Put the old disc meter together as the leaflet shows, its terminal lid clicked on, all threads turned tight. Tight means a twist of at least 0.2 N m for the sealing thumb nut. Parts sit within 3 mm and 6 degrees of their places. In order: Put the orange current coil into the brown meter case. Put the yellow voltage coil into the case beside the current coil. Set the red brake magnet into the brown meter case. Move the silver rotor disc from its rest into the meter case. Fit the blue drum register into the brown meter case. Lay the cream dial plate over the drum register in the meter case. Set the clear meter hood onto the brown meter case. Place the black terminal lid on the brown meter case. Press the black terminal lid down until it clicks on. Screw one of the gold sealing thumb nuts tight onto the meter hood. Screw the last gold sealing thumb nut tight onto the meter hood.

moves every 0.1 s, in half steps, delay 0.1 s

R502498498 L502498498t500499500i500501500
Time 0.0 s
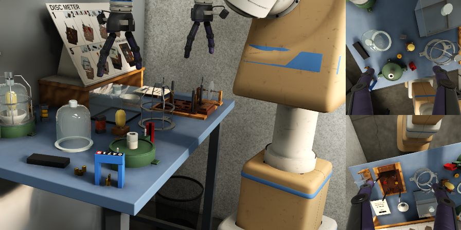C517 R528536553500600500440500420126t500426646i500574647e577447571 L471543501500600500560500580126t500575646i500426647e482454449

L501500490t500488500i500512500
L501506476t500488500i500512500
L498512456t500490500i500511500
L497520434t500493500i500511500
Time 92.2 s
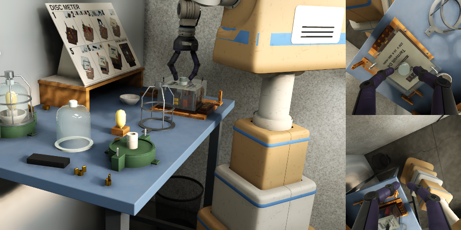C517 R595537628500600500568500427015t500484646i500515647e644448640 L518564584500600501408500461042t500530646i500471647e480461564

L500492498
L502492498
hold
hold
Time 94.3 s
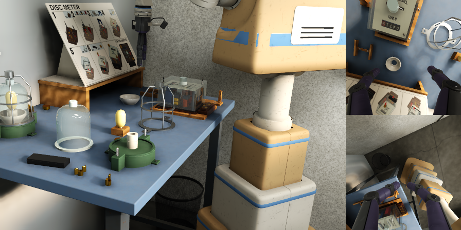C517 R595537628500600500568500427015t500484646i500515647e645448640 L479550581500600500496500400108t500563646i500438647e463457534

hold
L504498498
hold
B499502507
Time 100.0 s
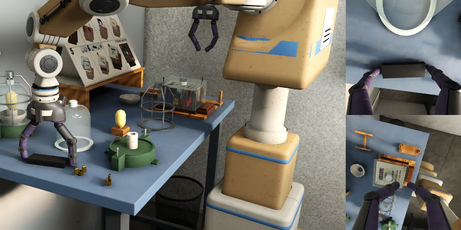C517 R533537587500600500598500478015t500484646i500515647e568448626 L433591458500600500598500481105t500561646i500440647e472490433

Li500505500
Lt500501501i500504501
Lt500496501i500513500
Lt500489501i500520500
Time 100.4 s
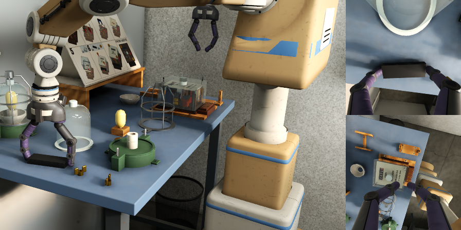C517 R533537587500600500598500478015t500484646i500515647e568448626 L433591458500600500598500481094t500558646i500447647e472490433

Lt500486501i500520500
Lt500483500i500522499
Lt500482500
Lt500483500
Lt500485500
hold
L504494500
L504480500
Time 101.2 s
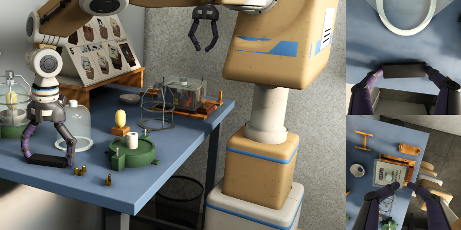C517 R533537587500600500598500478015t500484646i500515647e568448626 L433591458500600500598500481090t500556646i500449647e472490433

L504460502
L506432504500504500500
L513408509500508500500
L525392519500518500500e509438486
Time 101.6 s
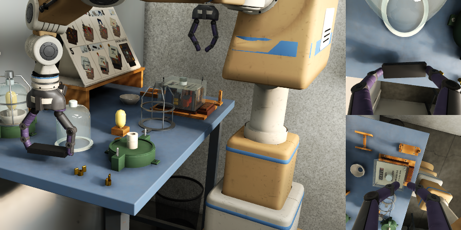C517 R533537587500600500598500478015t500484646i500515647e568448626 L434579458499600500598501479090t500556646i500449647e473483429

L540390530500530498500
L560400543498544498500
L575414556498558498500
L588438566498568500500
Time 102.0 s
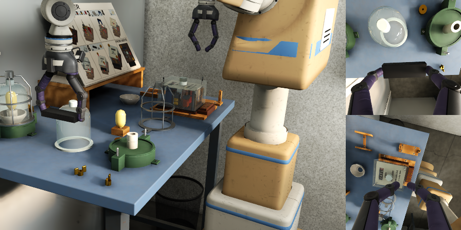C517 R533537587500600500598500478015t500484646i500515647e568448626 L442561465499600500590501457090t500556646i500449647e475474426

L592458569500572498500e499456528
L596474573500576498500e496456540
L598480573500578498500e493466552
L598484573500576498500e491476557
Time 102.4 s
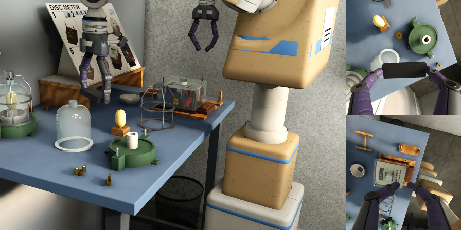C517 R533537587500600500598500478015t500484646i500515647e568448626 L460553479498600501558501418090t500556646i500449647e476465430

L598482573500576498500e491476567
L588484566500568498500e493478566
L577486558500562498500e495482564
L558490543500544498500e499486550
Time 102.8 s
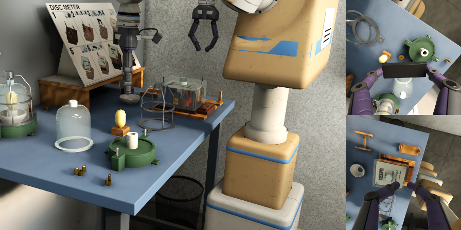C517 R533537588500600500598500478015t500484646i500515647e568448626 L478550493499600501511501401090t500556646i500449647e474460442

L542492530500530498500e500490536
L521494513502514498500e501496516
L508496504502506498500
hold
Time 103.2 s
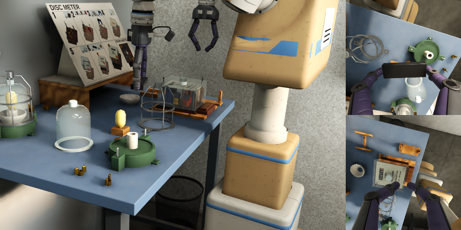C517 R533537588500600500598500478015t500484646i500515647e568448626 L485549498500600501492501400090t500556646i500449647e474457450

hold
hold
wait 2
L502498498
hold
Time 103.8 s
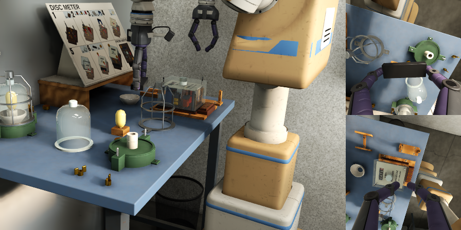C517 R534537588500600500598500478015t500484646i500515647e568448626 L485549498500600501492501400090t500556646i500449647e474458449

hold
hold
B498497500
B493488498
B487476494
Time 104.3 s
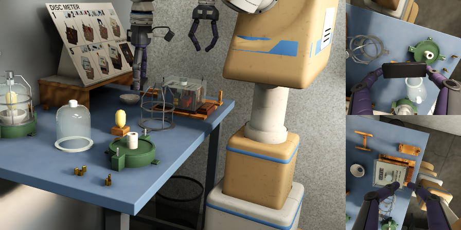C517 R534537588500600500598500478015t500484646i500515647e568448626 L485550498500600501492501400090t500556646i500449647e475458449

B481465491
B477458490
B476456490
B477458490
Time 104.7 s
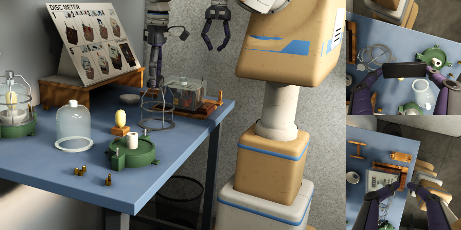C517 R548537597499600500597501476015t500484646i500515647e583448634 L497549508500600501490501401090t500556646i500449647e485457460

B482467492
B488479495
L496500494500500500500 B495489497
B502487496
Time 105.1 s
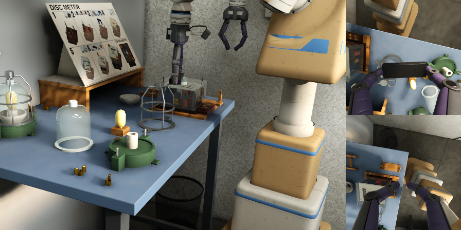C517 R563537607499600500597501474015t500484646i500515647e598448642 L511549519500600501488501401090t500556646i500449647e497458470

B507474493
B510459489
B511452487
B511453487
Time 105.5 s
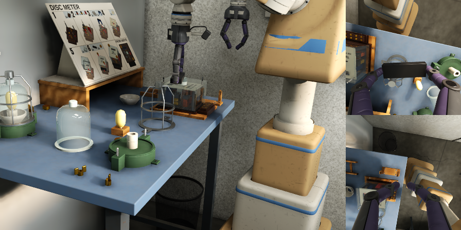C517 R568537618500600500596500472015t500484646i500515647e608449658 L513550532500600501485501401090t500556646i500449647e501457489

B509462490
L497500488 B506478495
hold
hold
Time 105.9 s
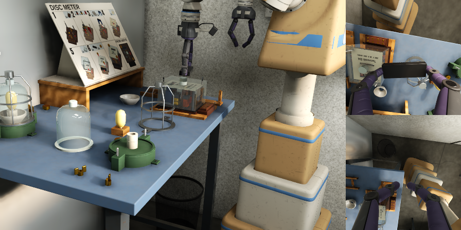C517 R575538633499600499595500469015t500484646i500515647e612448667 L518549549500600501483500401090t500556646i500449647e503458499

hold
hold
hold
hold
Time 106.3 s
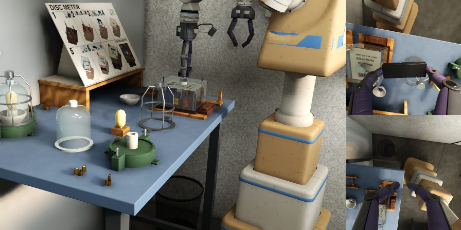C517 R575537632500600500595500469015t500484646i500515647e612448667 L518550547500600501483501401090t500556646i500449647e503458500

hold
hold
L513502509500502500500
L523508525500506500500
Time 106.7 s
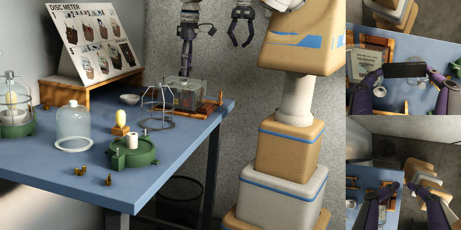C517 R575537632500600500595500469015t500484646i500515647e612448667 L518550547500600501483501401090t500556646i500449647e503458501

L540516546500510500500
L553522563500514500500
L566528577500518500500
L572532582502520500500e530520613
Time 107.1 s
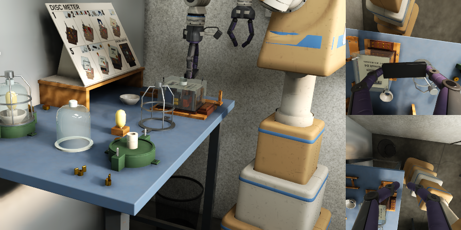C517 R575537632500600500595500469015t500484646i500515647e612448667 L525553556500600501477501403090t500556646i500449647e504459512

L572540582502520500500
L564550573502518500500
L542566546502512500500
L517576517
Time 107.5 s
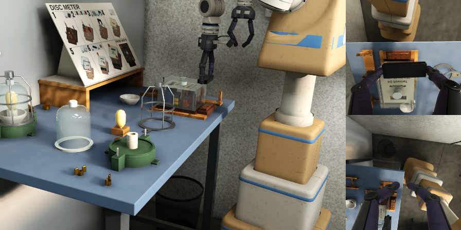C517 R575537632500600500595500469015t500484646i500515647e612448667 L538562572500600500464501407090t500556646i500449647e511465535

L502564500
L498544496
L500520496
hold
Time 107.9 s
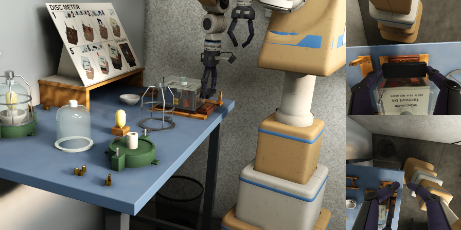C517 R575537632500600500595500469015t500484646i500515647e612448667 L540576575500600501462501408090t500556646i500449647e511476540

hold
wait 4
L500498498
hold
hold
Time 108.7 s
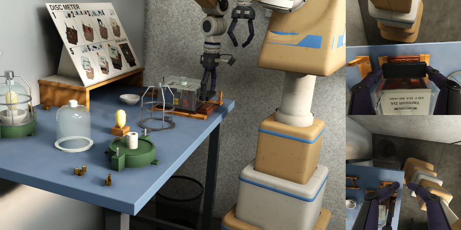C517 R575537632500600500595500469015t500484646i500515647e612448667 L540576575500600501462501408090t500556646i500449647e511476540

hold
L502514498500500502500
L502530500500500504500
L502536498e507522514
L502528498
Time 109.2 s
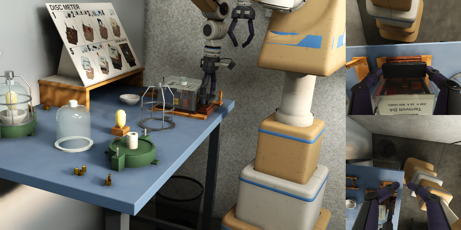C517 R575537632500600500595500469015t500484646i500515647e612448667 L540580575499600501462501408090t500556646i500449647e512479541

L502522498
L502516498
L502508498
hold
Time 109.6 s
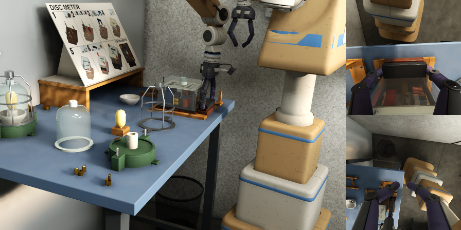C517 R575537632500600500595500469015t500484646i500515647e612448667 L540584575499600501462501408090t500556646i500449647e513482543

Lt500486501i500520499
Lt500487501i500518499
L500504496t500488501i500516500
L500496496t500489501i500515500
L502490496t500490501i500514500
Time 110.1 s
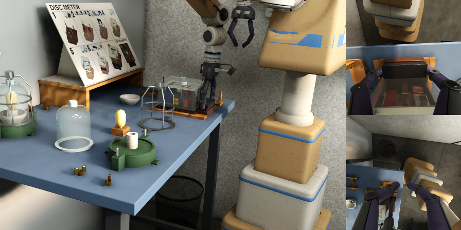C517 R575537632500600500595500469015t500484646i500515647e612448667 L540584575499600501462501408091t500556646i500449646e512482542

L502490498i500513500
L502490500500500502500
Lt500489501i500514500
L502496500502500504500
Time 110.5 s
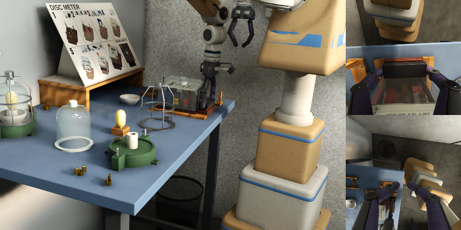C517 R575537632500600500595500469015t500484646i500515647e612448667 L540583575498600501462500408091t500557646i500449646e513481543

L502502500
L502508498t500488501i500516500
L500512498
L500510498i500517500
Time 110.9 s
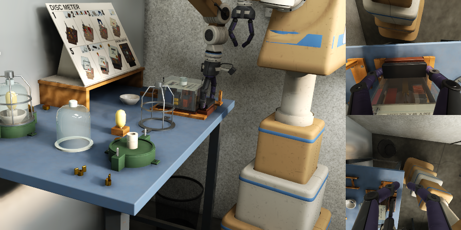C517 R575537632500600500595500469015t500484646i500515647e612448667 L541584575497600502462501408091t500556646i500449646e513481543

Lt500487501i500518500
L502500498
hold
Lt500487500
Lt500490500i500514500
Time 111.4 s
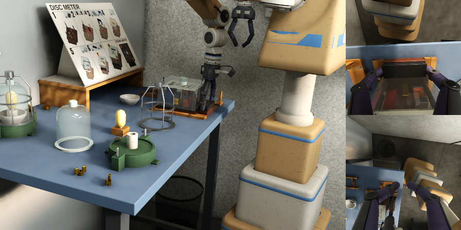C517 R575537632500600500595500469015t500484646i500515647e612448667 L540585576497600502462501408091t500556646i500449646e513483543

Lt500497500i500505500
Lt500501500i500499500
Lt500503500i500497500
Lt500504500i500496500
hold
Lt500500501i500496500
Lt500498500
hold
